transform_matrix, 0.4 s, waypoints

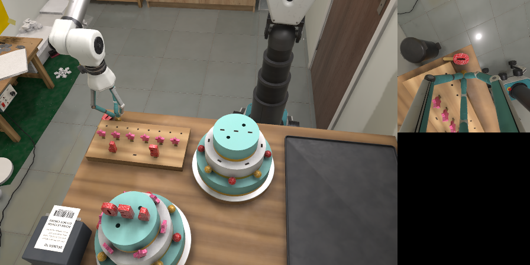R 463 -522 865, -1 0 -100, -69 73 0, 3, tips 0 -8 199, 7 4 199, -7 4 199. Base. Camera 1036 -24 1638, -58 -19 -79, -27 96 -4
matrix: -0.726 -0.688 -0.006 0.463 -0.688 0.726 0.000 -0.522 0.004 0.004 -1.000 0.865; gripper: 0.003; thumb: 0.000 -0.008 0.199; index: 0.007 0.004 0.199; middle: -0.007 0.004 0.199
base: 0.000 0.000 0.000

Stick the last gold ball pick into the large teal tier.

matrix: -0.726 -0.688 -0.005 0.462 -0.688 0.726 0.001 -0.522 0.004 0.004 -1.000 0.852; gripper: 0.005; thumb: 0.000 -0.009 0.200; index: 0.008 0.005 0.200; middle: -0.008 0.005 0.200
